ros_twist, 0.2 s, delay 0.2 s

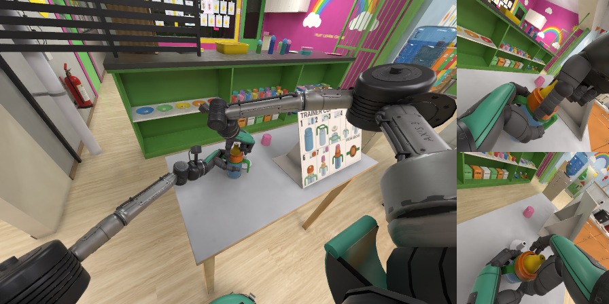R 506 -286 113, 0 1 -100, 20 -98 -1, 68, tips 13 5 125, 25 87 126, 6 87 126, -10 42 57, -22 42 52. L 506 -290 66, -43 -86 -28, -89 45 0, 49, tips 15 -12 124, 21 -75 125, 4 -77 125, -12 -78 122, -28 -73 109. Base. Head -27 33. Camera 141 -41 490, 66 -38 -65, -45 -89 6

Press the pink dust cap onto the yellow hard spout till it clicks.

right_twist: {linear: {x: 0.001, y: 0.000, z: 0.062}, angular: {x: 0.00, y: 0.00, z: 0.00}}
right_gripper: {position: 0.077}
right_thumb: {thumb_x: 0.000, thumb_y: 0.005, thumb_z: 0.000}
right_index: {index_x: 0.000, index_y: 0.000, index_z: 0.000}
right_middle: {middle_x: 0.000, middle_y: 0.000, middle_z: 0.000}
right_ring: {ring_x: 0.000, ring_y: -0.003, ring_z: 0.012}
right_little: {little_x: -0.002, little_y: 0.001, little_z: 0.007}
left_twist: {linear: {x: 0.000, y: 0.000, z: 0.000}, angular: {x: 0.00, y: 0.00, z: 0.00}}
left_gripper: {position: 0.035}
left_thumb: {thumb_x: 0.000, thumb_y: 0.000, thumb_z: 0.000}
left_index: {index_x: 0.000, index_y: 0.000, index_z: 0.000}
left_middle: {middle_x: 0.000, middle_y: 0.000, middle_z: 0.000}
left_ring: {ring_x: 0.000, ring_y: 0.000, ring_z: 0.000}
left_little: {little_x: 0.000, little_y: 0.000, little_z: 0.000}
cmd_vel: {linear: {x: 0.000, y: 0.000}, angular: {z: 0.00}}
head: {pan: 0.00, tilt: 0.00}
